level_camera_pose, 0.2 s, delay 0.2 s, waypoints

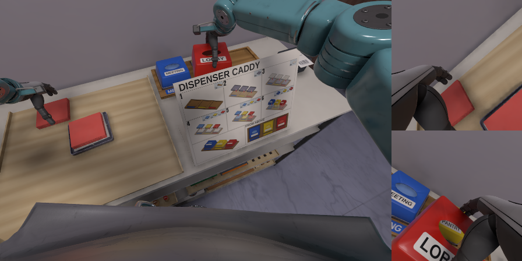R 60 375 558, 0 100 1, -10 -1 100, 96, tips 16 -22 117, 22 116 119, 4 116 121. L -503 451 360, 2 100 -3, 42 -4 -90, 96, tips 13 27 114, 21 -121 114, 4 -122 115. Base. Camera 565, 0 86 51, 100 0 0
R515594389500600501490499600096t500500500i500500500m500500500 L374613340502600497542496410096t500500500i500500500m500500500 B500500500

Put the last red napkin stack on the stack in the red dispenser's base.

R515593390500600500490499600096t499505502i500495502m500493501 L352615350502600497544497410096t502501499i500501500
